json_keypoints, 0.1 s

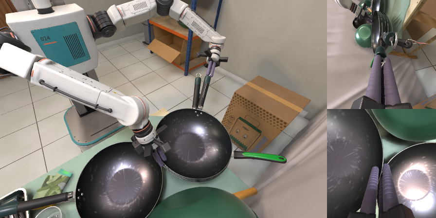R 810 88 118, 41 12 -90, 79 -54 29, 13. L 613 564 201, 51 -78 -35, -49 7 -87, 9. Camera 1013 -45 668, -55 40 -73, 61 80 -1
{"right": {"points": [760.8, 74.4, 226.6, 797.0, 97.3, 113.3, 823.1, 79.3, 122.8]}, "left": {"points": [551.3, 657.7, 243.3, 605.9, 564.9, 188.3, 620.0, 562.8, 213.5]}}

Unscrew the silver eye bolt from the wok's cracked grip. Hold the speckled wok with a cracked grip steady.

{"right": {"points": [760.6, 75.7, 224.5, 801.7, 93.7, 112.8, 817.9, 82.9, 118.9]}, "left": {"points": [550.4, 658.5, 242.2, 604.3, 562.3, 193.8, 619.4, 565.9, 208.1]}}
